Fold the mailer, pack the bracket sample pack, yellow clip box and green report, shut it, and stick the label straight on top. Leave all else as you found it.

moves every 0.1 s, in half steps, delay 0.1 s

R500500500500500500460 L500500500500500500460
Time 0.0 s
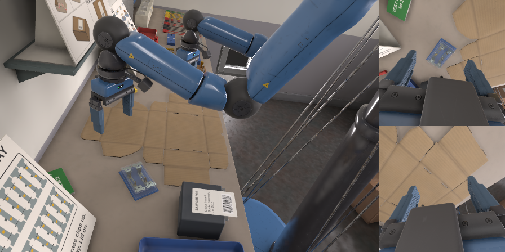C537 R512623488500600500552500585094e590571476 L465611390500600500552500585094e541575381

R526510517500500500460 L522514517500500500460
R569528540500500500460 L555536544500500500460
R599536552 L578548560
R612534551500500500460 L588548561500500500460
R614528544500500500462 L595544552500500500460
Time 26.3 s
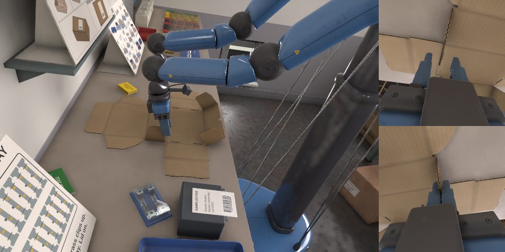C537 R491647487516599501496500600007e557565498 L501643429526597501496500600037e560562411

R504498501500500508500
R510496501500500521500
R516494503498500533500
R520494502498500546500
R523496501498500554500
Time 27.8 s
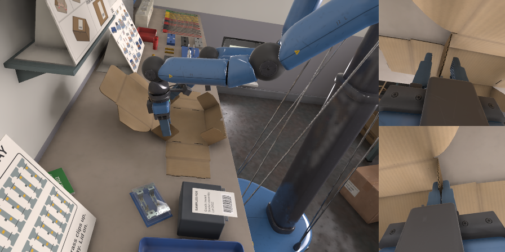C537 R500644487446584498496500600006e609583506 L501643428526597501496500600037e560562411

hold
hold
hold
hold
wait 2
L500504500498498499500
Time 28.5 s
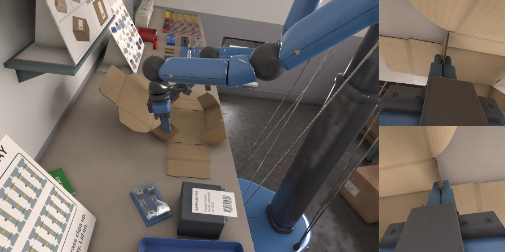C537 R500644487446584497496500600006e609583506 L501643429526597501497500600006e561562411

L500506500
L502506501
hold
hold
R502508501500500500540
R502508501500500500540
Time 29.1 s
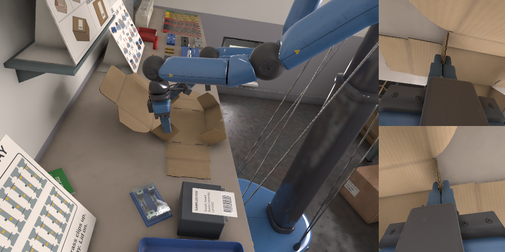C537 R500644487445584497496500600006e609583505 L501643429526597501496500600006e560562411

R501508503501500498540
R497506501500500500540
R496500499499500502540
R500498500500500500535
hold
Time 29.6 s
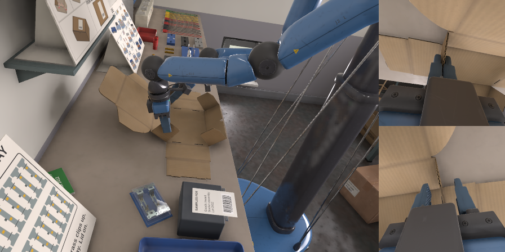C537 R500645487446584497496501600048e609583506 L501643429526596501496500600006e560562411

hold
hold
hold
R513482500
R535448501
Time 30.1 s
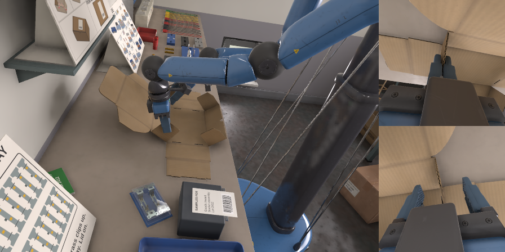C537 R500644488446584497496500600076e609583506 L501643429526596501496500600006e560562411

R548434500505486497500
R546444502512462489500 L503506499
R539460502515448484500 L506508500499500510500
R533472502515448486500 L513510500499500523500
R533478502515452486500 L517510499500500534500
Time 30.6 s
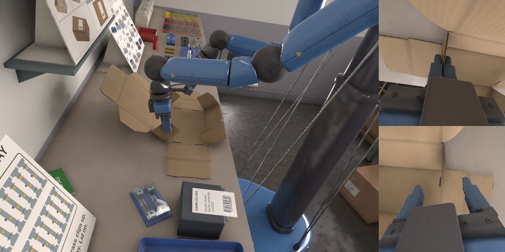C537 R512630488454588490467493594076e617582507 L502643429521598500496501600006e562564411

R541480502517448484500 L523514499499500544500
R547480502518442483500 L529518501499500552500
R552480501519438481500 L531524501497500556500
R551480503520436481500 L529526501497500551500
R549486503520436481500 L525530499498500547500
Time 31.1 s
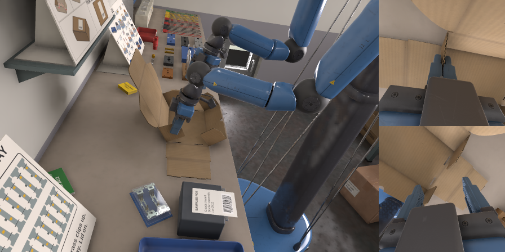C537 R525624489475596487422488561076e617582507 L508644429474596498495500600006e595580405

R549492503519436481500 L520530498499502544500
R541510502519436481500 L513526498499502531500
R527534502520436481500 L506520500500500515500
R512560502515452484500 L502516501501500504500
R500578500509474490500
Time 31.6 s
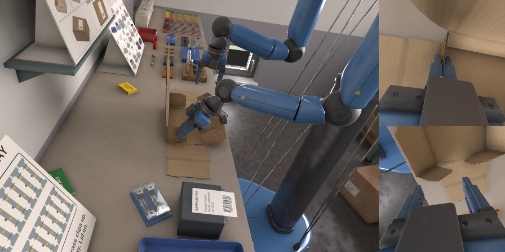C537 R536627490497600497400497504076e615583507 L511647429445583497495500600006e615583399

R487558500
R475520499500498500500
R467498498
R461496498500500500500
R456498499
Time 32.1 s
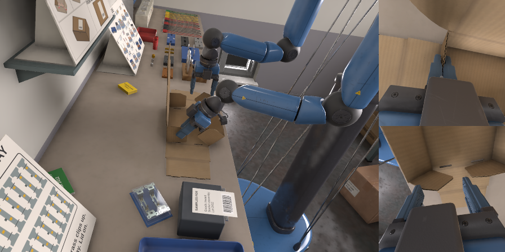C537 R531636489500600500400500496076e610583506 L512647429444583498495499600006e615583399

R453502498
R453506498
R456512499
R462514501
R468514501
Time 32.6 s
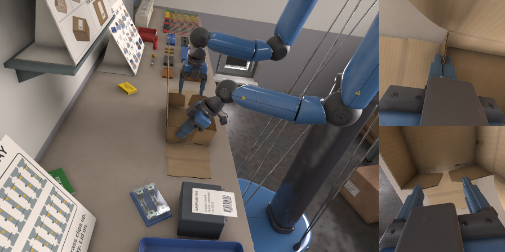C537 R520638489501600500400501496076e598582504 L511647429444583498495499600006e615583399

R477512499
R490510499
hold
R498510499
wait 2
L500512500499502496513
hold
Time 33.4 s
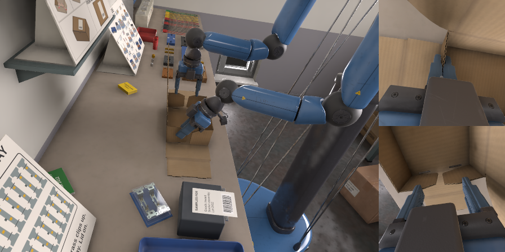C537 R516638489500600500400500496075e594581503 L511647429444583498495499600006e615583399

hold
L496506499
L504488499
L529454501
L545430491499500496500
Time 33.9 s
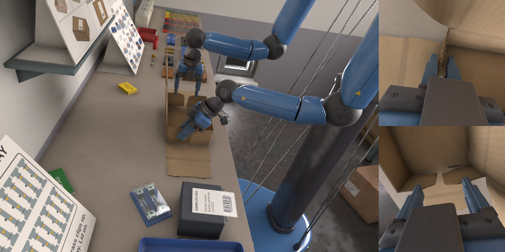C537 R516638489499600500400499496075e595581503 L513646429446584498496500600019e616583399

L538434459500498485500
L520450429500498473500
L507466410501498465500
L500480399502498461500
L499496395502498459500
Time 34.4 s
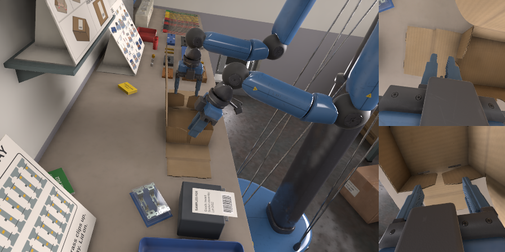C537 R516638489499600500400499496076e594581503 L521631413465594498495500600019e620583397

L500510393500498458500
L502524394500498458500
L503528409501498465500
L503516451500500479500
L500504485
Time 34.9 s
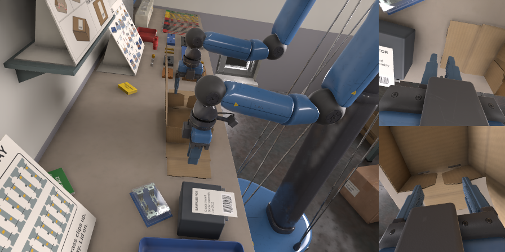C537 R516638489499600500400499496075e595581503 L522635387499600501493499600019e603582397

hold
hold
hold
hold
L496504499
L494504500
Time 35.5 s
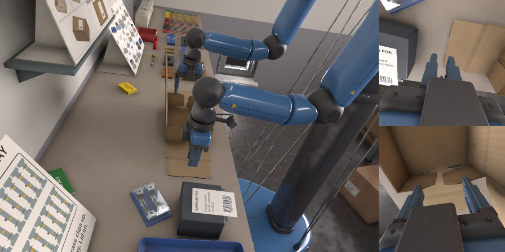C537 R516638489499600500400499496075e595581503 L522636386500600500494500600019e601581396

hold
hold
L500536500500500500480
L500572500
L498584499
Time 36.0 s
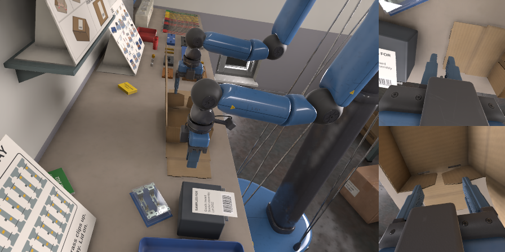C537 R516638489499600500400499496075e595581503 L522639386500600500494500600019e600581396

L498578499
L500558500
L499532502
L498514508
L496504511
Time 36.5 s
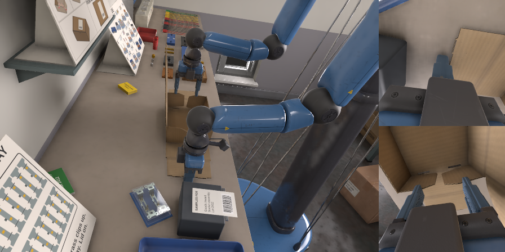C537 R516638489499600500400499496075e595581503 L522657386500600500494500600000e599581396

L498500512
L499500510
L498494506
L499486504
L498478506
